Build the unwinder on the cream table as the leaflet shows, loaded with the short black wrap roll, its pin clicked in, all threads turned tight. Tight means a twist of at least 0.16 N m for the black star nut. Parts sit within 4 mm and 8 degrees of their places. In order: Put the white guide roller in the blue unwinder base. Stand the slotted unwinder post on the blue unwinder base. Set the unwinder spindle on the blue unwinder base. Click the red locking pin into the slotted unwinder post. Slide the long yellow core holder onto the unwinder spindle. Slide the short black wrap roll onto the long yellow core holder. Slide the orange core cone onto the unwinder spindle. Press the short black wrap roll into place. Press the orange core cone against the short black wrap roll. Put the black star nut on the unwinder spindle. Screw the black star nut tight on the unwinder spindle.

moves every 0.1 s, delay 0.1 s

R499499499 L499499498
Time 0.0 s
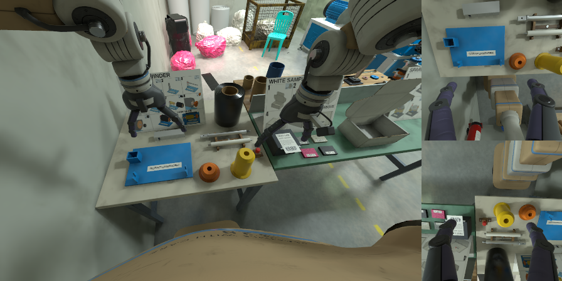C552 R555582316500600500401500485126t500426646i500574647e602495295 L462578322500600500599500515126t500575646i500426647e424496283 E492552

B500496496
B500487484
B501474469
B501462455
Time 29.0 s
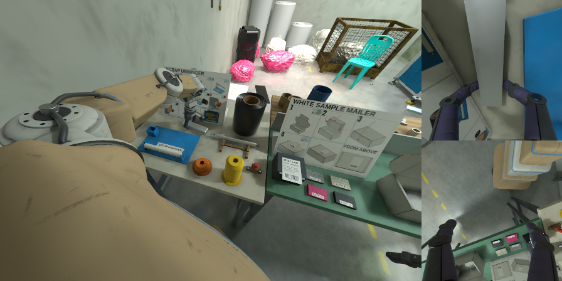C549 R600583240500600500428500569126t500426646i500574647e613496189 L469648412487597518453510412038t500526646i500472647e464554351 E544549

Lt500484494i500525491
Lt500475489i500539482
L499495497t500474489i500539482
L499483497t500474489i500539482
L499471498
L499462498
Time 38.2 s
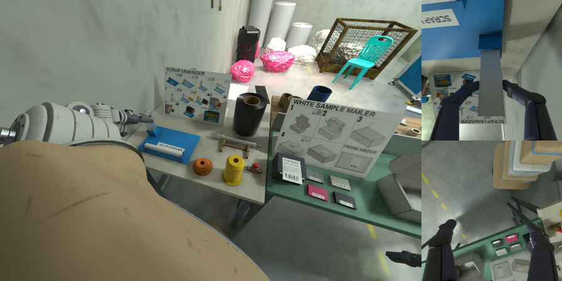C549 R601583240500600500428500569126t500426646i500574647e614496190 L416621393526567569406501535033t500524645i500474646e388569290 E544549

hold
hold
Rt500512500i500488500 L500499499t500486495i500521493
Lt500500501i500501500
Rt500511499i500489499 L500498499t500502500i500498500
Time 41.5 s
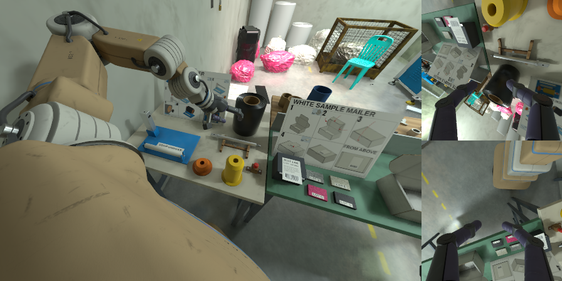C549 R601583240500600500428500569037t500473646i500527646e613496189 L523588353559576528420548536053t500535646i500466646e426523348 E544549

L551500472503495515500
L550500470503494516500
L548500468504494516500
L546499468504494514500
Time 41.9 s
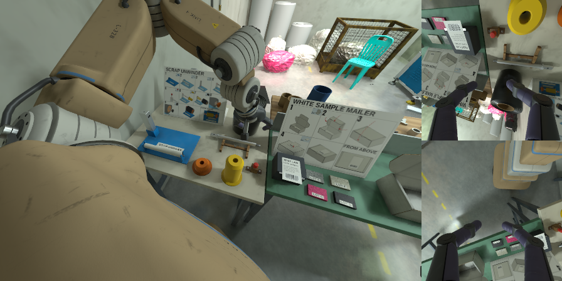C549 R600583240500600500428500569037t500473646i500527646e613496189 L544589343538585536409527531053t500535646i500466646e472505344 E544549

L543499468503494513500e570494444
L534499473502495511500e553495446
L524498481502497508500e536500457
L512498490
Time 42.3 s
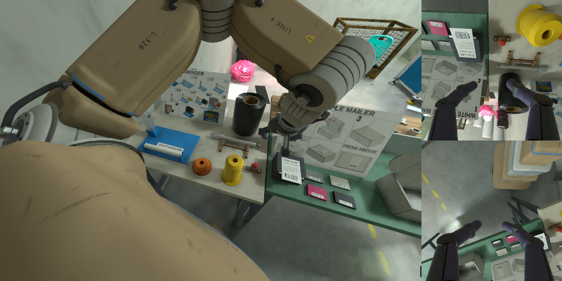C549 R600583240500600500428500569037t500473646i500527646e612496190 L560590332519589541403509524053t500535646i500466646e501502323 E544549

hold
hold
L498499500500500500500
L499499499
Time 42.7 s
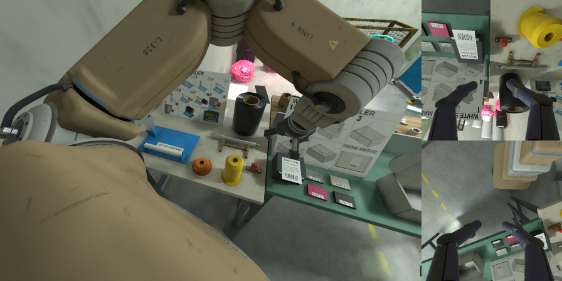C549 R600582240500600500428500569037t500473646i500527646e613496190 L562589330517589542403507524053t500535646i500466646e505502317 E544549

hold
hold
hold
R497498500 L497499501
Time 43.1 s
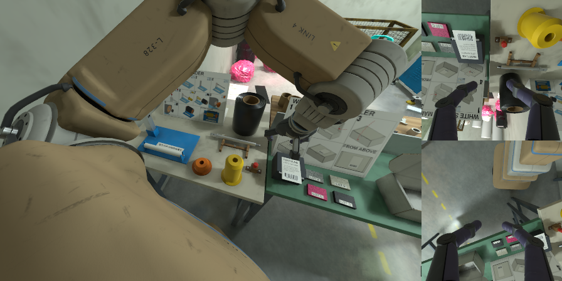C549 R600583240500600500428500569037t500473646i500527646e613496190 L562589330516589542403507523053t500535646i500466646e505502317 E544549

R496497500 L496500502
hold
hold
hold
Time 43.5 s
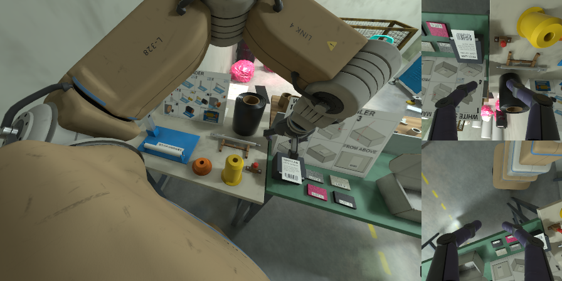C549 R600582240500600500428500569037t500473646i500527646e613495190 L561590331517589542403507523053t500535646i500466646e505502317 E544549

B500500502
B501502507
B502505516
B502507525
B503509535
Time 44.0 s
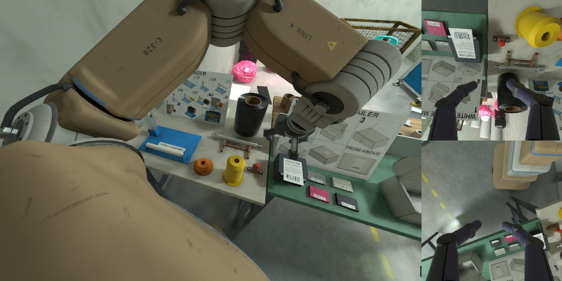C549 R600582240500600500428500569037t500473646i500527646e612495190 L561589331516589542403507524053t500535646i500466646e505502318 E544549

B504511543
B505514552
B505516559
B506518566
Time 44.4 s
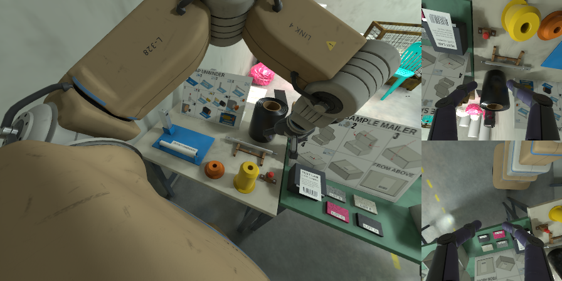C549 R600582240500600500428500569037t500473646i500527646e612495190 L561590331516589542403507523053t500535646i500466646e505502318 E544549

B506520571
B506521575
B506522579
L498498499 B507523583
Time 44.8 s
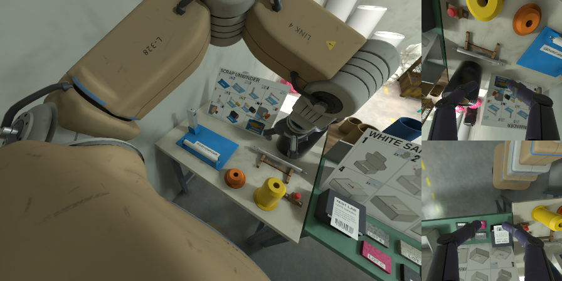C549 R599582240500600500428500569037t500473646i500527646e612495190 L561590331517589542403507523053t500535646i500466646e505502317 E544549

B507523585
B507523586
B507523585
B507523584
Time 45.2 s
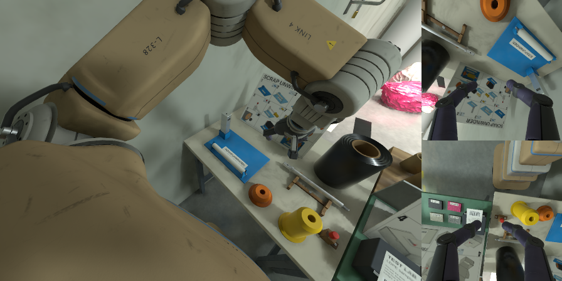C549 R599582240500600500428500569037t500473646i500527646e612495190 L561589331517589542403507524053t500535646i500466646e505502317 E544549

B506522580
B506522577
B506520571
B506518566
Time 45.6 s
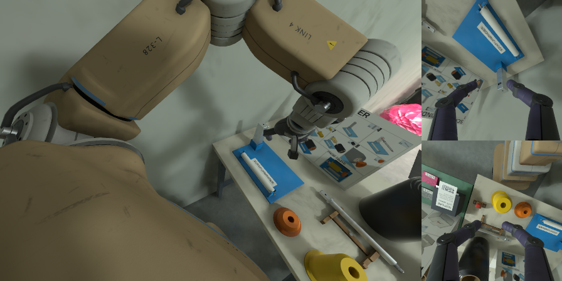C549 R600582240500600500428500569037t500473646i500527646e612495189 L561589330517589542403507524053t500535646i500466646e505502317 E544549

B505516559
B504514552
B504512544
B503509535
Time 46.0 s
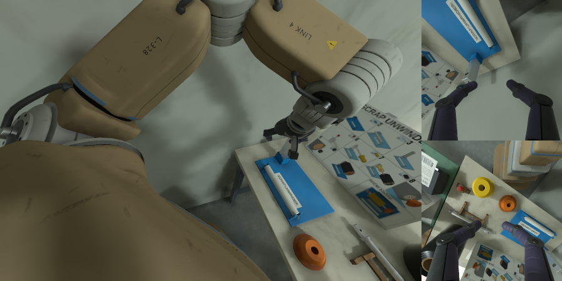C549 R600582240500600500428500569037t500473646i500527646e612495189 L561589330517589542403507524053t500535646i500466646e505502317 E544549

B502507526
B502505517
hold
hold
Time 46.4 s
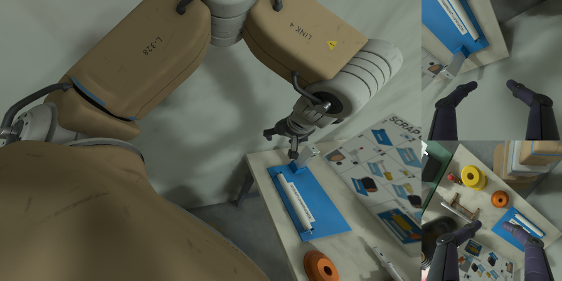C549 R600582240500600500428500569037t500473646i500527646e613495189 L561589330517589542403507524053t500535646i500466646e505502317 E544549

hold
hold
hold
hold
